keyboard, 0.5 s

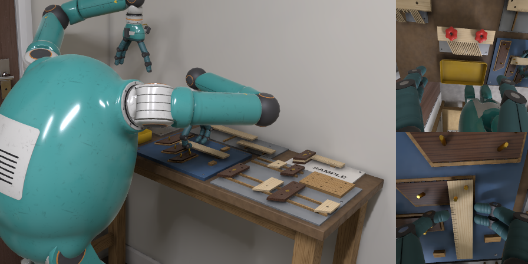R 24 628 1598, 3 100 1, 62 -3 78, 40, tips 0 -29 129, 12 28 131, -12 28 131. L -210 403 1793, 0 100 0, 79 0 -61, 126, tips 0 75 145, 12 -74 147, -12 -74 147. Base. Camera 640, 2 34 94, 100 -5 0

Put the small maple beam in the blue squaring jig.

R> d13 r28 w4
